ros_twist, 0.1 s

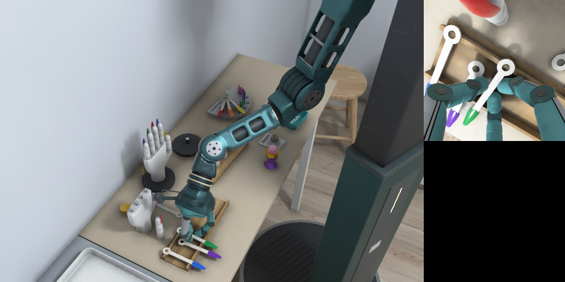R 97 448 24, -8 16 -98, 44 -88 -18, 11, tips 0 -17 153, 11 7 153, -10 6 153. Base. Camera -475 801 997, 59 -42 -69, -59 -81 0

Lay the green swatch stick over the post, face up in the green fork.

twist: {linear: {x: 0.000, y: 0.001, z: 0.009}, angular: {x: 0.00, y: 0.00, z: 0.00}}
gripper: {position: 0.007}
thumb: {thumb_x: 0.000, thumb_y: 0.000, thumb_z: 0.000}
index: {index_x: 0.000, index_y: 0.000, index_z: 0.000}
middle: {middle_x: 0.000, middle_y: 0.000, middle_z: 0.000}
cmd_vel: {linear: {x: 0.000, y: 0.000}, angular: {z: 0.00}}
